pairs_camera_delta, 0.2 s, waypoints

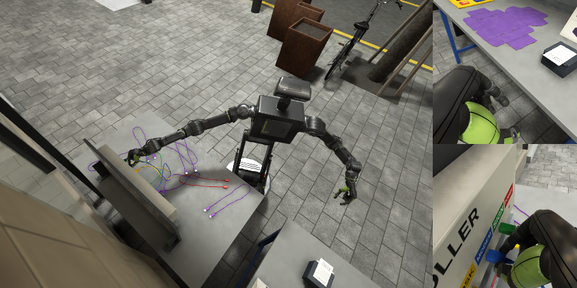R -514 125 1206, -40 84 36, -79 -51 34, 2, tips 13 36 123, 15 61 126, 7 46 63, -10 43 56, -22 42 51. L 743 341 1208, -57 68 45, -51 -73 45, 18, tips 15 -24 125, 15 -70 126, 6 -44 74, -10 -40 66, -21 -39 59. Base. Camera 1310, 8 -56 -82

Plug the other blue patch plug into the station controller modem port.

R: position x=+0 y=-1 z=+0 rotation rx=-0.5 ry=-0.5 rz=-0.6 grip=+1 thumb thumb_x=+1 thumb_y=-3 thumb_z=+0 index index_x=+0 index_y=+2 index_z=+0 middle middle_x=+0 middle_y=+0 middle_z=+0 ring ring_x=+0 ring_y=+0 ring_z=+0 little little_x=+1 little_y=-1 little_z=+0 | L: position x=-1 y=+2 z=-1 grip=-1 thumb thumb_x=+0 thumb_y=+0 thumb_z=+0 index index_x=-1 index_y=+0 index_z=+0 middle middle_x=+0 middle_y=+0 middle_z=+0 ring ring_x=-1 ring_y=+0 ring_z=+0 little little_x=+0 little_y=+0 little_z=+1 | base forward=+0 left=+0 turn_left=+0.1
